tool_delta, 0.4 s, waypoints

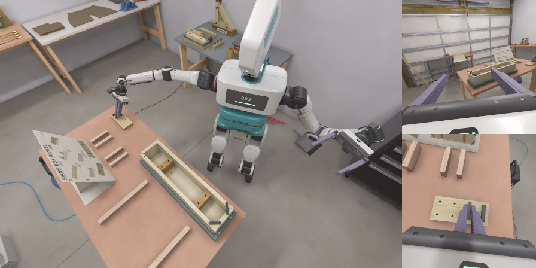R -616 964 885, -36 86 -36, -71 0 70, 10. L 495 675 365, -91 7 -40, -40 -1 92, 128. Base. Camera 1015, -2 81 59, 100 2 0

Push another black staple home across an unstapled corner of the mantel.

R518460459491500514490 L500500500500500500500 B500500500
